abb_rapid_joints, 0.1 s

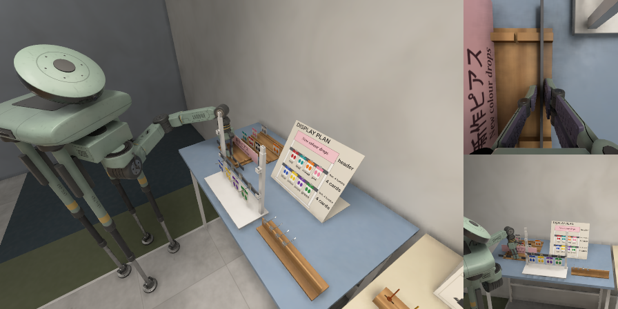R joints -102 93 78 94 78 94 47, 566 406 29, 16 -13 -98, -65 -76 0, 14. Torso joints 600. Base. Camera 975 -492 747, -32 73 -60, 93 36 -7
MoveAbsJ [-102.3,92.7,77.8,94.2,77.6,93.8,46.7], vmax, fine, tool0;
g_MoveTo 14.0;
Set_torso [600.0];
Set_base [0.0,0.0,0.0];

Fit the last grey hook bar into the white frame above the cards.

MoveAbsJ [-102.5,92.8,77.7,94.3,77.5,93.9,46.8], vmax, fine, tool0;
g_MoveTo 0.1;
Set_base [-0.1,-0.2,0.0];
